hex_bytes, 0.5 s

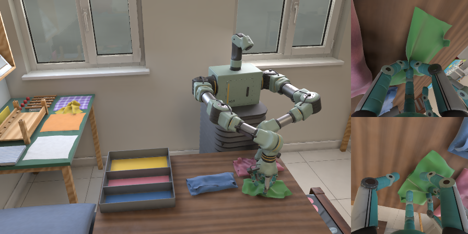R 379 900 1029, -1 100 0, 13 0 99, 50, tips 0 -33 146, 29 17 147, -28 16 147. L 413 942 1126, -4 86 -51, 83 -26 -50, 4, tips 0 10 147, 6 -4 147, -11 -6 147. Base. Camera 973, -1 47 88, 100 2 0

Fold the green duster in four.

78C8A4A247FE80380CA65800800800800800800800800800800800800800800800FFF800800800800800800800800800800800800
